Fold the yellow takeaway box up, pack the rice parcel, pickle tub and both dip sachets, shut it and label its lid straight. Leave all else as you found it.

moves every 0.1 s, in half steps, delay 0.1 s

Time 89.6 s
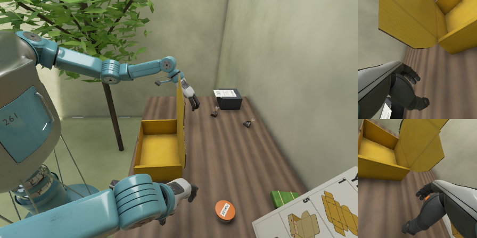C536 R499619311500600500570500572078t515500624i521593626m504593625e417571268 L512620439518597518428500570050t515486624i521421625m504420625e418584454

B531502503
B544502505
B552502507
B553503507
L500500500 B548503506
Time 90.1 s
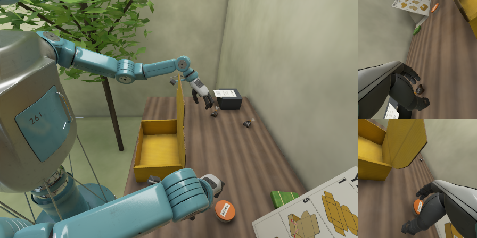C536 R524619316500600500568500573078t515500624i521593626m504593625e443571271 L535620444517597518427500568050t515486624i521421625m504420625e440584457

B538502504
B523501503
hold
hold
hold
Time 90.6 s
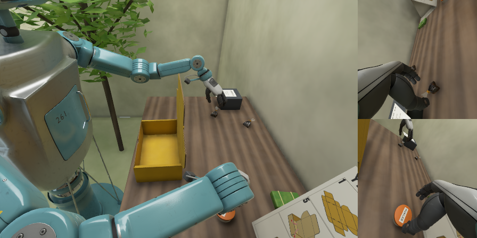C536 R535619318500600500567500574078t515500624i521593626m504593625e455571273 L545620446517597519426500567050t515486624i521421625m504420625e451584458

hold
hold
hold
hold
hold
